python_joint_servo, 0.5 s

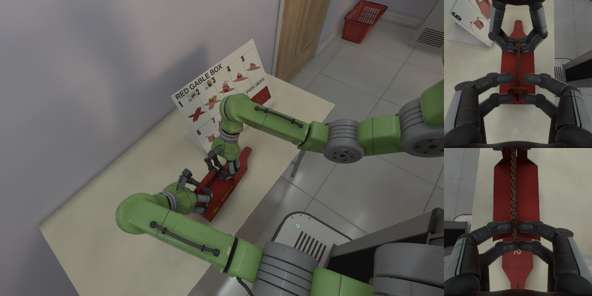R joints -17 -4 43 69 68 -121 65, 487 49 104, 1 47 -88, 100 -1 0, 2, tips 19 -12 130, 18 6 129, -18 7 130, -18 -7 130. L joints 13 -20 85 33 86 -134 43, 485 148 154, -1 -59 -81, -100 3 0, 14, tips 19 15 130, 18 -15 130, -18 -15 130, -18 15 131. Torso joints 754. Base. Camera 242 263 791, 37 -37 -85, -81 -57 -10
right.servo_j([-0.304, -0.073, 0.757, 1.202, 1.191, -2.103, 1.139])
right.gripper.move(0.002)
right.move_thumb(0.019, -0.012, 0.130)
right.move_index(0.018, 0.006, 0.129)
right.move_middle(-0.018, 0.007, 0.130)
right.move_ring(-0.018, -0.007, 0.130)
left.servo_j([0.233, -0.342, 1.491, 0.579, 1.500, -2.343, 0.751])
left.gripper.move(0.014)
left.move_thumb(0.019, 0.015, 0.130)
left.move_index(0.018, -0.015, 0.130)
left.move_middle(-0.018, -0.015, 0.130)
left.move_ring(-0.018, 0.015, 0.131)
torso.move(0.754)
base.move(0.000, 0.000, 0.000)

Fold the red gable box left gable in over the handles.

right.servo_j([-0.306, -0.072, 0.755, 1.201, 1.187, -2.101, 1.137])
right.gripper.move(0.018)
right.move_thumb(0.019, -0.019, 0.131)
right.move_index(0.018, 0.015, 0.130)
right.move_middle(-0.018, 0.015, 0.130)
right.move_ring(-0.018, -0.015, 0.130)
left.servo_j([0.233, -0.344, 1.491, 0.580, 1.500, -2.342, 0.751])
left.move_index(0.018, -0.015, 0.131)
left.move_middle(-0.018, -0.016, 0.131)
left.move_ring(-0.018, 0.016, 0.132)
